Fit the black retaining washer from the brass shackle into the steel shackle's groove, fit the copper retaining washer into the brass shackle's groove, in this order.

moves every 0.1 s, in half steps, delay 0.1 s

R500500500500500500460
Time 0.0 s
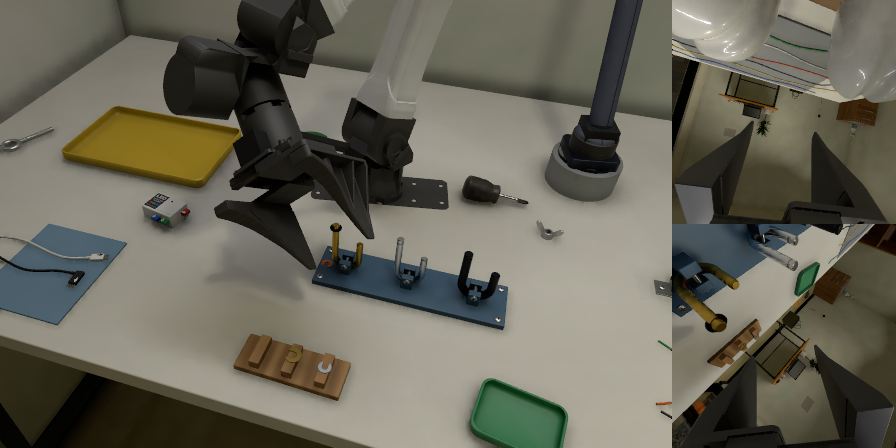C542 R499598352533548419579439496075 L659600319477551417597504476075

R500500506506500506460
R499498516516498513460
R499498533531498525500
R500498545544498535500
R502498558554498542500
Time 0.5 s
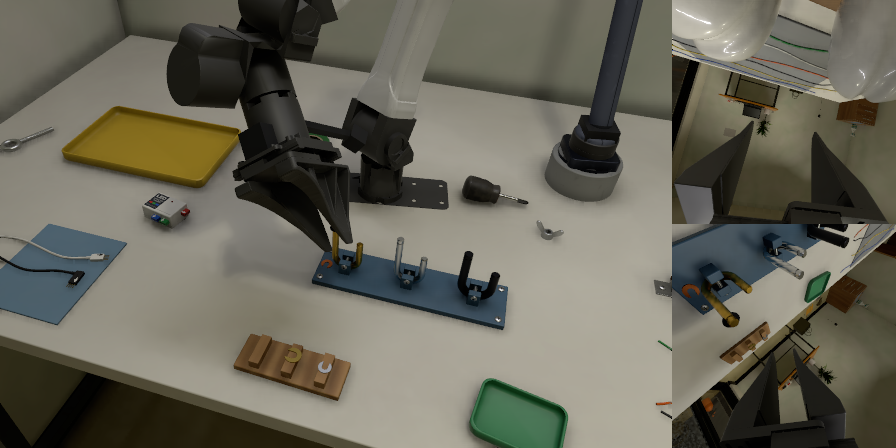C542 R499598355527562426585448488024 L659600319477551417597504476075

R502498564560496542500
R503500565561496540500
R503500562560498539500
R501500554551498533500
R500500542538496526500
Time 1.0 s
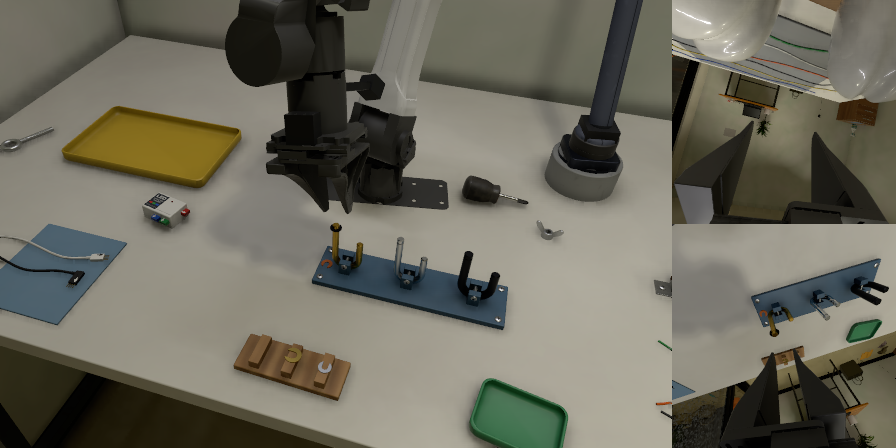C542 R500598368501593463596488473024 L659600319477551417597504476075

R500500528524496515500
hold
R501498507
hold
hold
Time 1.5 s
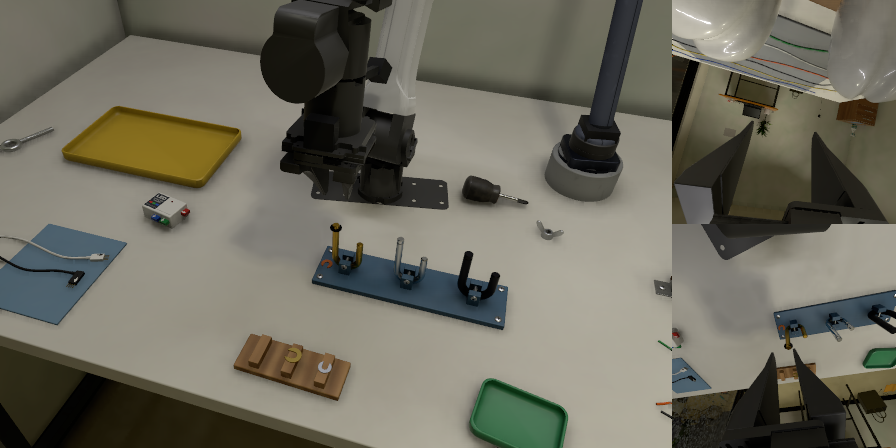C542 R500598373493597477596500474024 L659600319477551417597504476075

R500498500501500501500
hold
hold
R501512493
R500526486500502500500
R500538483497504500500
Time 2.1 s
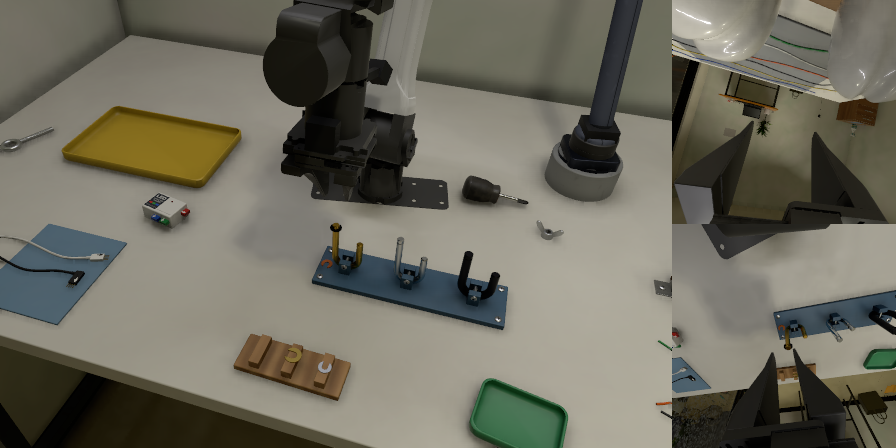C542 R500600372492597477596501474024 L659600319477551417597504476075

R500542483497504500500
R500538486
R501532487499502501500
R500520492
R501510496
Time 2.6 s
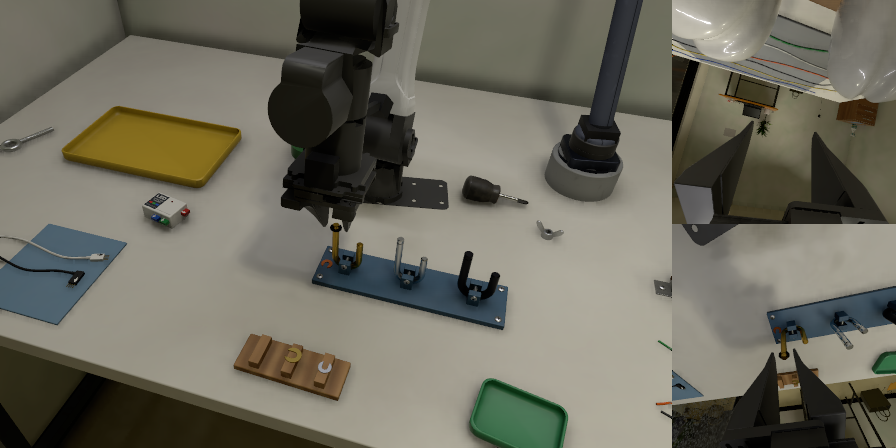C542 R500608369492596475596501472024 L659600319477551417597504476075

hold
R500502500500502500476
hold
hold
hold
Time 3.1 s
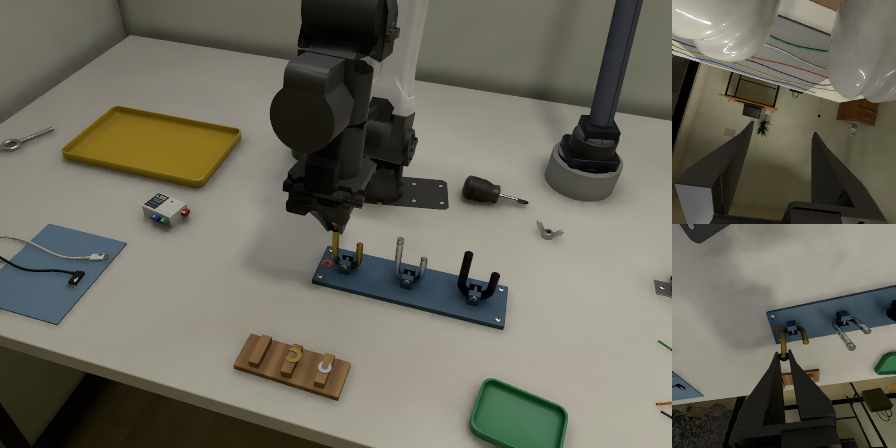C542 R500608368491596475596501471013 L659600319477551417597504476075

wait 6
R498500487
R494498475
R498498465
R510498465497500500500
R536498466
R562498468499500499500
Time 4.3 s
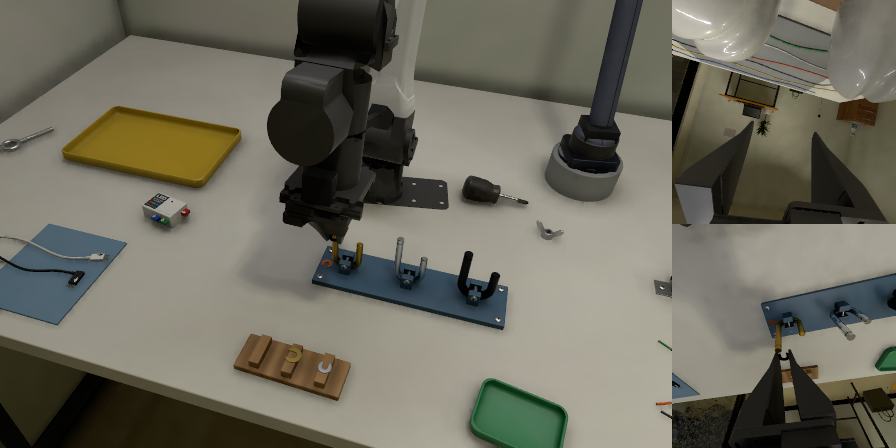C542 R500608364491596475596501471013 L659600319477551417597504476075

R577498470
R578498475500500497500
R562500488
R542504500
R523504503
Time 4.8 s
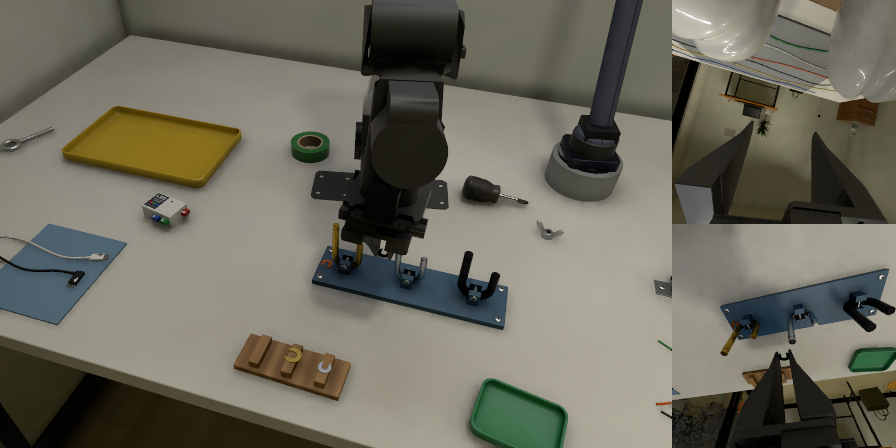C542 R516608358493596474596499470013 L659600319477551417597504476075

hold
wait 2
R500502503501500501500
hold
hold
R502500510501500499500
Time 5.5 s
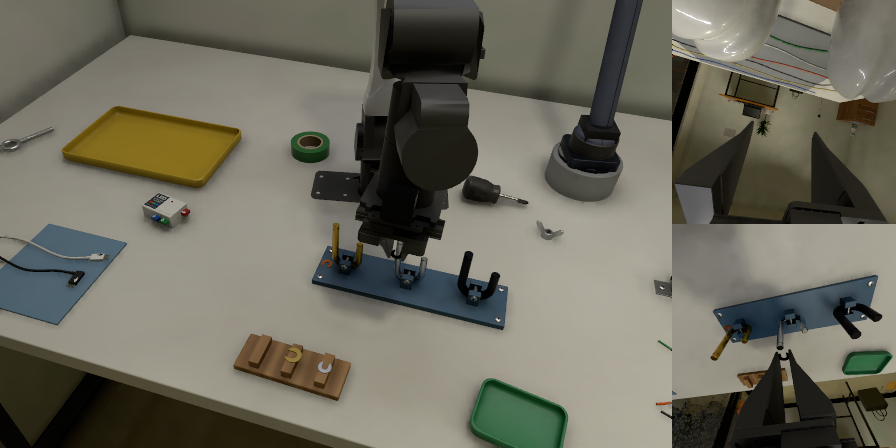C542 R519608358493596475596499471013 L659600319477551417597504475075

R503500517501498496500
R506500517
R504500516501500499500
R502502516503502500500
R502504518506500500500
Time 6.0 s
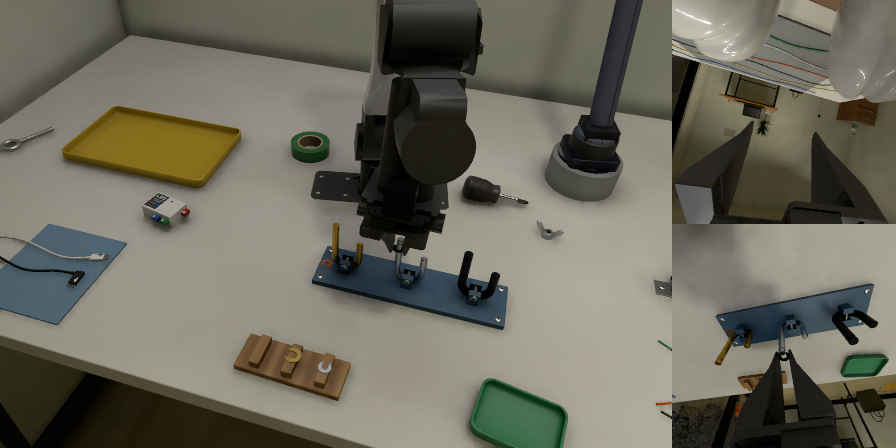C542 R520608361495597475596498472013 L659600319477551417597504476075

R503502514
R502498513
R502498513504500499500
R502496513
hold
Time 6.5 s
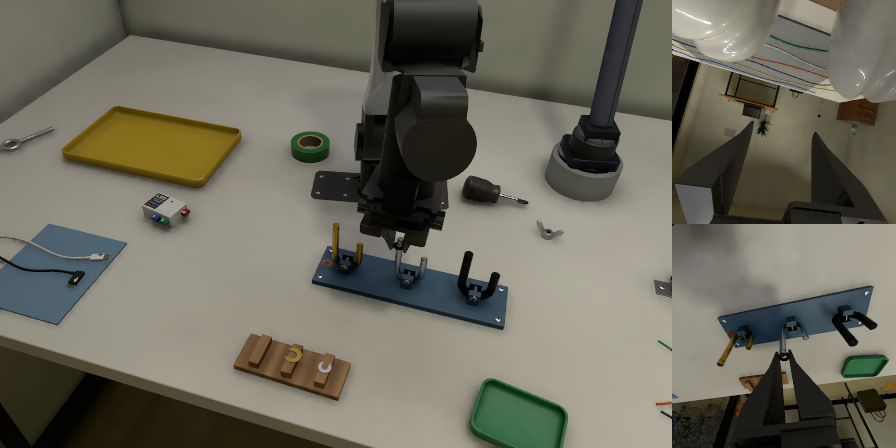C542 R520608361495597475596497471013 L659600319477551417597504476075

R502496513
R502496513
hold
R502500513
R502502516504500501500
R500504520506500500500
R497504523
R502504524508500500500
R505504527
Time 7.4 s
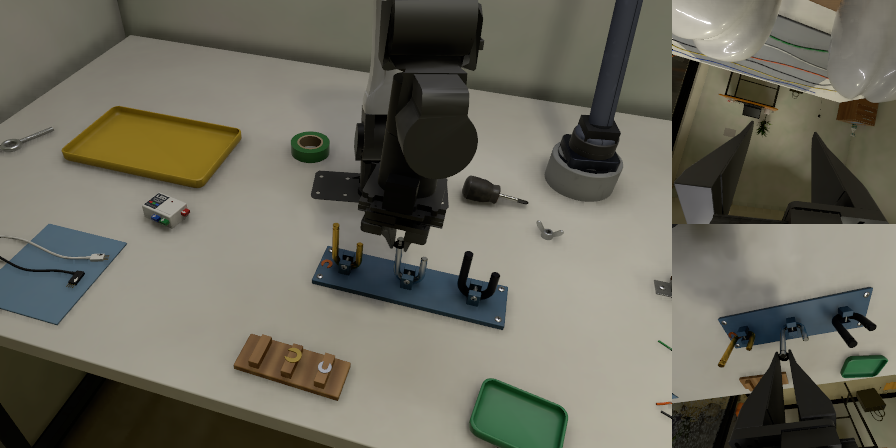C542 R520608362495597475596497471013 L659600319477551417597504476075

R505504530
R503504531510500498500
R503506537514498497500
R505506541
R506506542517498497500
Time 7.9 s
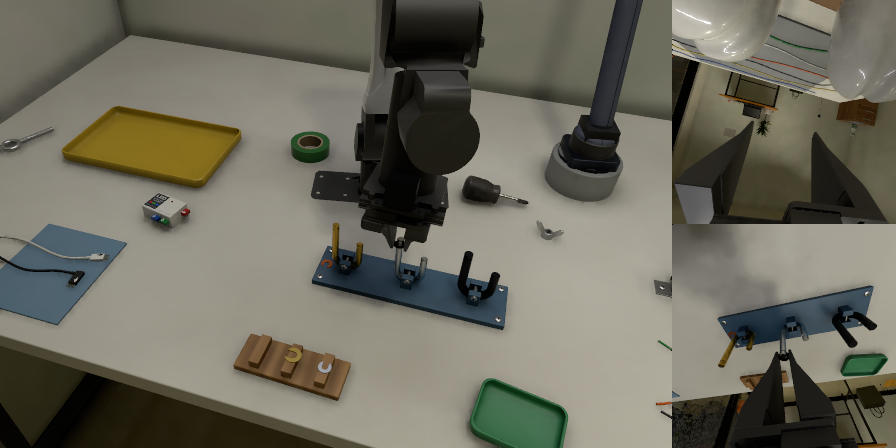C542 R520608362494596474596498471013 L659600319477551417597504476075

hold
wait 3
R502504524513498498500
R502502510508500497500
R503502508
R503504511
